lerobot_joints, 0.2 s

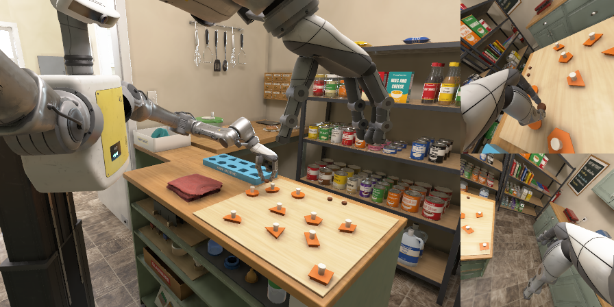R joints 1 124 13 123 101 -54 45, 532 -416 436, 0 0 -100, 100 0 0, 104, tips 9 -10 133, 25 112 135, 7 113 135, -11 113 131. L joints 34 62 -47 119 40 -59 44, 627 264 97, 5 -2 -100, -94 34 -5, 6, tips 16 -33 134, 17 -64 136, 7 -48 75, -11 -44 66. Torso joints 810. Base. Camera 363 -772 515, 10 95 -28, 99 -10 0
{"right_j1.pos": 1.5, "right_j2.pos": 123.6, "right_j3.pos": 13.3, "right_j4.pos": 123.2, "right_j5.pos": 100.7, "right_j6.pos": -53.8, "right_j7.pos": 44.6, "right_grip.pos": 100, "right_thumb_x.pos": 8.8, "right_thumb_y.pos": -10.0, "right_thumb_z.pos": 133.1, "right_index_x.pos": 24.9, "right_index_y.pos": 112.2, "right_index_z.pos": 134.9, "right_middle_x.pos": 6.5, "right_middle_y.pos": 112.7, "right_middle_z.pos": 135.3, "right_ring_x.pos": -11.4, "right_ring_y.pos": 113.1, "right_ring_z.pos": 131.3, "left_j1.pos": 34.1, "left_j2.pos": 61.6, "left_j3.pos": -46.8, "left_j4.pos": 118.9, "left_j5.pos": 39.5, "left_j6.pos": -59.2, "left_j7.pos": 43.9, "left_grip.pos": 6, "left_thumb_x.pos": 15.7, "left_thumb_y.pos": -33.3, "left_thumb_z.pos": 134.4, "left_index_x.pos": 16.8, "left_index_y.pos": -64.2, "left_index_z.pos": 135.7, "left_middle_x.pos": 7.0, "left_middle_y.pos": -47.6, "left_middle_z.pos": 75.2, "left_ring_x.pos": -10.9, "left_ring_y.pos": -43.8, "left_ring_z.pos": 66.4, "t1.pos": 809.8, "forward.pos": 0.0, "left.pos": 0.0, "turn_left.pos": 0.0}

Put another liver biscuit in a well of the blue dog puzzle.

{"right_j1.pos": 1.4, "right_j2.pos": 123.7, "right_j3.pos": 13.3, "right_j4.pos": 123.2, "right_j5.pos": 100.7, "right_j6.pos": -53.8, "right_j7.pos": 44.6, "right_grip.pos": 100, "right_thumb_x.pos": 8.8, "right_thumb_y.pos": -9.9, "right_thumb_z.pos": 133.1, "right_index_x.pos": 24.9, "right_index_y.pos": 112.2, "right_index_z.pos": 134.9, "right_middle_x.pos": 6.5, "right_middle_y.pos": 112.7, "right_middle_z.pos": 135.4, "right_ring_x.pos": -11.4, "right_ring_y.pos": 113.1, "right_ring_z.pos": 131.4, "left_j1.pos": 29.5, "left_j2.pos": 67.5, "left_j3.pos": -43.5, "left_j4.pos": 118.5, "left_j5.pos": 41.6, "left_j6.pos": -55.1, "left_j7.pos": 43.4, "left_grip.pos": 0, "left_thumb_x.pos": 16.1, "left_thumb_y.pos": -36.4, "left_thumb_z.pos": 133.9, "left_index_x.pos": 17.2, "left_index_y.pos": -61.0, "left_index_z.pos": 135.1, "left_middle_x.pos": 6.9, "left_middle_y.pos": -47.4, "left_middle_z.pos": 74.9, "left_ring_x.pos": -11.0, "left_ring_y.pos": -43.8, "left_ring_z.pos": 66.3, "t1.pos": 809.8, "forward.pos": 0.0, "left.pos": 0.0, "turn_left.pos": 0.0}
